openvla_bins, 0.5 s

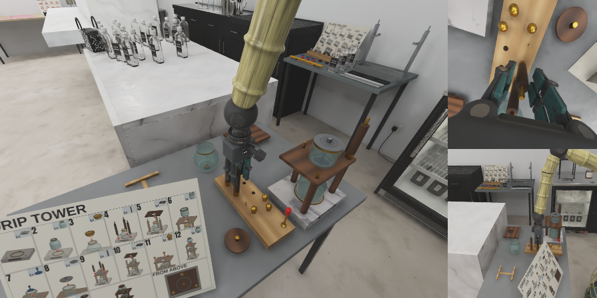R 44 84 672, 0 76 64, -83 36 -42, 35. Camera 1382, 0 -77 -64

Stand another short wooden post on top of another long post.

128 128 128 128 128 128 0
